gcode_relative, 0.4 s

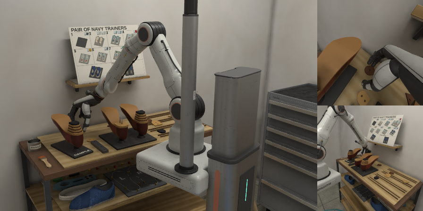R 712 89 80, 3 27 -96, 100 8 5, 67, tips 21 23 177, 33 110 178, 9 112 178, -14 57 94, -31 55 85. Base. Camera -755 1098 717, 64 -72 -29, -75 -66 0

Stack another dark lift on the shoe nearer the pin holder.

G91 G1 X5.5 Y-6.5 Z2.0 A-3.0 B4.0 C-2.1 S58.9
M100 (thumb) 0.0 2.9 -0.9
M100 (index) 0.0 -2.8 -1.0
M100 (middle) 0.0 -1.3 -1.0
M100 (ring) 0.0 1.0 -2.0
M100 (little) 0.8 0.9 -2.0
